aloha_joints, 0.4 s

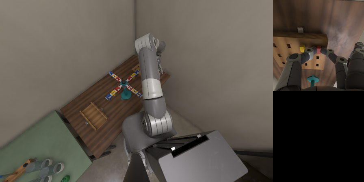R joints 9 60 -36 77 22 71 78, 626 -300 91, -1 11 -99, -89 -46 -4, 8, tips 0 -16 175, 30 117 164, 0 15 176, -30 119 162. Torso joints 755. Base. Camera 3 132 868, 47 -18 -86, -36 -93 0
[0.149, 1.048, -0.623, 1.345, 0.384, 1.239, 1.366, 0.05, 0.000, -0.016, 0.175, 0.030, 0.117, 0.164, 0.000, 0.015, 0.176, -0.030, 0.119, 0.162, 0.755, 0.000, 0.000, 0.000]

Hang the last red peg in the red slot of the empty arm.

[0.081, 0.957, -0.685, 1.335, 0.222, 1.381, 1.369, 0.00, 0.000, 0.004, 0.165, 0.030, 0.106, 0.171, 0.000, -0.014, 0.161, -0.030, 0.106, 0.170, 0.755, 0.000, 0.000, 0.000]
